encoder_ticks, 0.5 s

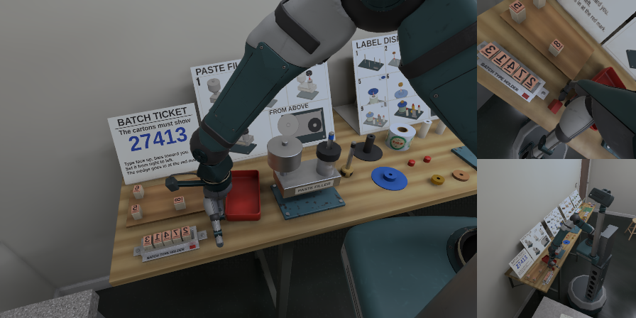R joints -67 38 106 36 54, 211 443 30, -59 -14 -80, 78 17 -60, 57, tips 15 -12 123, 24 79 98, 5 40 64. Torso joints 684. Camera -148 335 576, 75 10 -66, 6 -100 -7
1289,2480,3259,2455,2661,57,15,-12,123,24,79,98,5,40,64,684

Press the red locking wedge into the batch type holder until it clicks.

1289,2483,3261,2449,2662,39,14,11,125,24,79,98,6,41,64,684
